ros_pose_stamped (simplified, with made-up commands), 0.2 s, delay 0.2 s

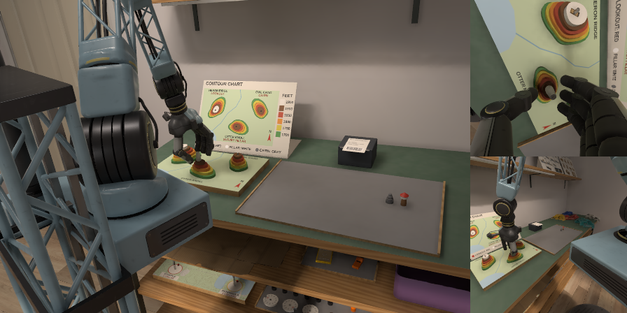R 504 387 107, 24 1 -97, 97 4 24, 41, tips 0 -32 176, 30 30 178, 0 32 178, -30 30 178. Base. Camera -219 -661 661, 59 69 -42, 73 -68 -9
pose: {position: {x: 0.5043, y: 0.3874, z: 0.1065}, orientation: {x: 0.688, y: 0.715, z: 0.088, w: 0.084}}
gripper: {position: 0.0408}
thumb: {thumb_x: 0.0000, thumb_y: -0.0324, thumb_z: 0.1762}
index: {index_x: 0.0303, index_y: 0.0300, index_z: 0.1778}
middle: {middle_x: 0.0000, middle_y: 0.0317, middle_z: 0.1780}
ring: {ring_x: -0.0303, ring_y: 0.0298, ring_z: 0.1780}
base: {forward: 0.0000, left: 0.0000, turn_left: 0.000}

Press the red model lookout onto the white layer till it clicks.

pose: {position: {x: 0.5106, y: 0.3770, z: 0.1451}, orientation: {x: 0.691, y: 0.713, z: 0.086, w: 0.081}}
gripper: {position: 0.0388}
thumb: {thumb_x: 0.0000, thumb_y: -0.0323, thumb_z: 0.1763}
index: {index_x: 0.0303, index_y: 0.0303, index_z: 0.1777}
middle: {middle_x: 0.0000, middle_y: 0.0299, middle_z: 0.1779}
ring: {ring_x: -0.0303, ring_y: 0.0304, ring_z: 0.1779}
base: {forward: 0.0002, left: 0.0001, turn_left: 0.000}
